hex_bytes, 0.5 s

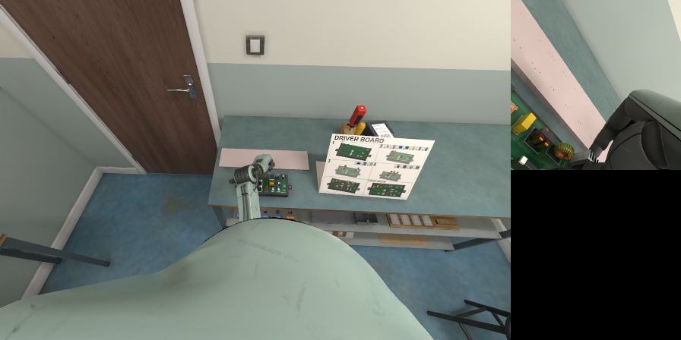R 60 827 513, 43 90 6, 11 -12 99, 0, tips 19 44 148, 21 71 150, 9 53 76, -13 51 68. Base. Camera 899, 0 84 54, 100 0 0

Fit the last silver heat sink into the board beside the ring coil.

8087F58117EC8037DFFEA800800800800800800800800800800800800800800800
